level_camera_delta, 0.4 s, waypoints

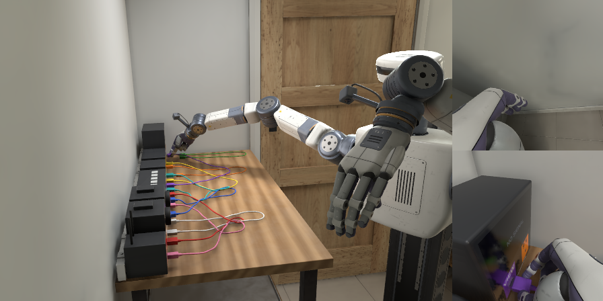R -263 509 1661, -57 82 -11, -18 1 98, 6, tips 11 32 123, 16 61 125, 7 45 63, -10 43 56, -22 41 51. L 201 273 547, 0 100 0, 77 0 64, 96, tips 15 12 123, 21 -106 124, 4 -106 125, -13 -107 122, -28 -104 102. Base. Camera 551, -1 29 96, 100 2 0

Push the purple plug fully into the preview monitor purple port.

R495504496499499500504t500496500i501504500m500500500r500500500l501499501 L498501500500500500500 B500500500
